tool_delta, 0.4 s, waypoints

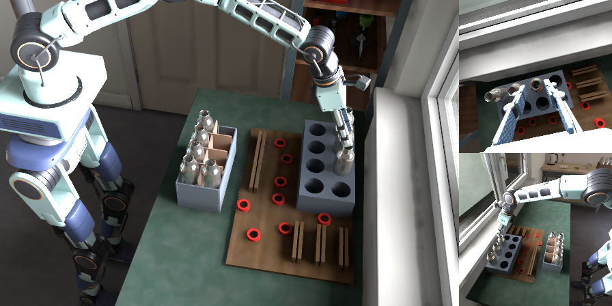R 318 866 848, 40 91 -7, -17 -1 -99, 45. Base. Camera 1101, 1 75 66, 100 -1 0

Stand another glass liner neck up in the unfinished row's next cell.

R502499514501501500500 B500500500
